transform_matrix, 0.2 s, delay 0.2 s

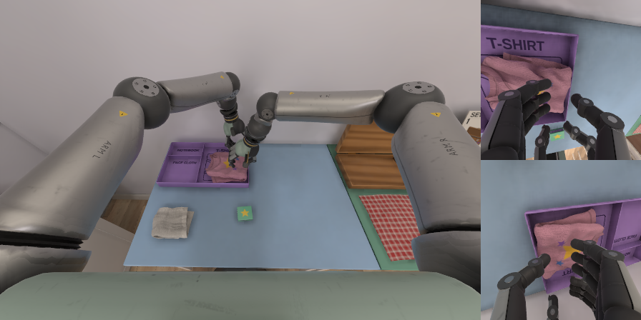R 559 3 894, 11 27 -96, 2 96 28, 32, tips 0 -26 145, 23 24 146, 0 24 146, -23 24 147. L 652 4 896, -11 -21 -97, -2 -98 21, 32, tips 0 25 145, 23 -24 147, 0 -24 146, -23 -24 146. Base. Head 0 52. Camera 132 -1 1451, 62 0 -79, 0 -100 0
right matrix: -0.994 0.023 0.107 0.559 0.051 0.960 0.275 0.003 -0.096 0.278 -0.956 0.894; gripper: 0.032; thumb: 0.000 -0.026 0.145; index: 0.023 0.024 0.146; middle: 0.000 0.024 0.146; ring: -0.023 0.024 0.147
left matrix: 0.994 -0.020 -0.106 0.652 -0.042 -0.977 -0.207 0.004 -0.099 0.210 -0.973 0.896; gripper: 0.032; thumb: 0.000 0.025 0.145; index: 0.023 -0.024 0.147; middle: 0.000 -0.024 0.146; ring: -0.023 -0.024 0.146
base: 0.000 0.000 0.000
head: -0.001 0.901

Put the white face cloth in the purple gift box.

right matrix: -0.995 0.017 0.095 0.556 0.044 0.955 0.293 0.012 -0.086 0.296 -0.951 0.895; gripper: 0.040; thumb: 0.000 -0.031 0.145; index: 0.023 0.030 0.146; middle: 0.000 0.030 0.146; ring: -0.023 0.029 0.147
left matrix: 0.995 -0.014 -0.096 0.651 -0.034 -0.976 -0.216 0.015 -0.091 0.218 -0.972 0.903; gripper: 0.040; thumb: 0.000 0.031 0.145; index: 0.023 -0.030 0.147; middle: 0.000 -0.030 0.146; ring: -0.023 -0.030 0.146
